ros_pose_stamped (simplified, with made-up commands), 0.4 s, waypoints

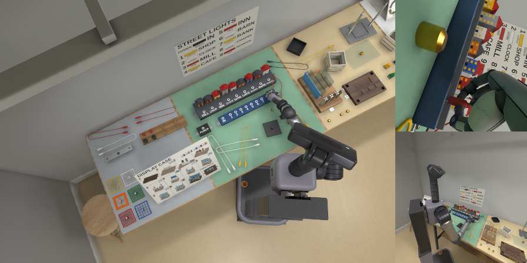R 580 28 43, 86 -9 -50, 22 95 22, 0, tips 11 30 90, 16 47 91, 5 38 53, -8 37 47. Base. Camera -140 289 1687, 26 10 -96, 6 -99 -9
pose: {position: {x: 0.5801, y: 0.0277, z: 0.0432}, orientation: {x: 0.155, y: 0.851, z: 0.040, w: 0.500}}
gripper: {position: 0.0000}
thumb: {thumb_x: 0.0109, thumb_y: 0.0299, thumb_z: 0.0897}
index: {index_x: 0.0159, index_y: 0.0466, index_z: 0.0912}
middle: {middle_x: 0.0053, middle_y: 0.0384, middle_z: 0.0527}
ring: {ring_x: -0.0083, ring_y: 0.0368, ring_z: 0.0470}
base: {forward: 0.0000, left: 0.0000, turn_left: 0.000}

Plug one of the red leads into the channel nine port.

pose: {position: {x: 0.5792, y: 0.0258, z: 0.0294}, orientation: {x: 0.158, y: 0.853, z: 0.045, w: 0.496}}
thumb: {thumb_x: 0.0182, thumb_y: 0.0497, thumb_z: 0.0776}
index: {index_x: 0.0209, index_y: 0.0266, index_z: 0.0762}
